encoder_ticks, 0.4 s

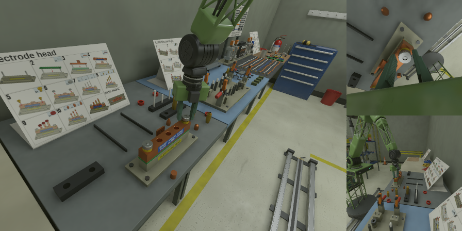R joints 10 37 118 0 26 -158, 740 -115 104, 0 0 -100, -52 -85 0, 38. Torso joints 683. Base. Camera 444 304 446, 54 -64 -55, -71 -70 12
2157,2464,3388,2052,2339,247,38,683,0,0,2048

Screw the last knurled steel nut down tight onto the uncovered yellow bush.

2157,2464,3388,2051,2339,247,0,683,0,0,2048
